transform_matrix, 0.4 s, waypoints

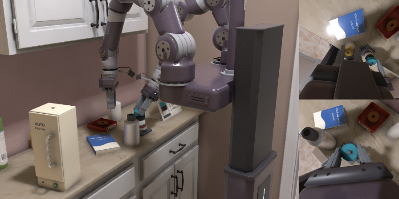R 415 -40 108, 31 49 -82, 85 -53 0, 50. L 418 132 179, -1 0 -100, 54 -84 -1, 27. Base. Camera -566 1116 614, 60 -75 -29, -79 -62 -1
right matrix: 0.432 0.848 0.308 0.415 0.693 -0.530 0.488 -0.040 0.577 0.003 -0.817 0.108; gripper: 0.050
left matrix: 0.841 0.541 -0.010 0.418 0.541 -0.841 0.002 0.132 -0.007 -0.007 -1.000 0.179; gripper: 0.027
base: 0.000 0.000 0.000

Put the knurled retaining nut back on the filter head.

right matrix: 0.435 0.848 0.304 0.415 0.696 -0.531 0.484 -0.040 0.571 0.001 -0.821 0.106; gripper: 0.075
left matrix: 0.841 0.541 -0.010 0.418 0.541 -0.841 0.002 0.133 -0.008 -0.007 -1.000 0.179; gripper: 0.022
